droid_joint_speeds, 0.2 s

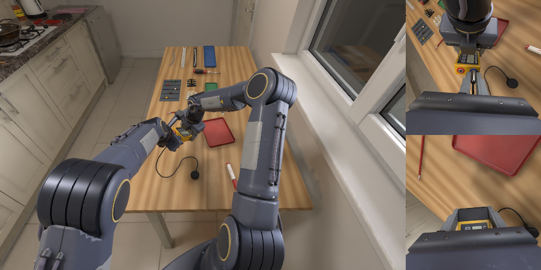R joints 37 40 21 86 145 -36 82, 564 -392 96, 33 7 -94, -94 -10 -33, 65. L joints -57 69 -22 66 28 26 116, 514 -302 162, 34 -50 -80, -94 -10 -33, 12. Torso joints 536. Camera 35 -53 750, 53 -43 -73, -63 -78 0

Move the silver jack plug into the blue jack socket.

[0.00, 0.00, 0.00, 0.00, 0.00, 0.00, 0.00, 0.50, 0.00, -0.01, 0.01, 0.02, 0.01, -0.03, 0.00, 1.00, 0.000]
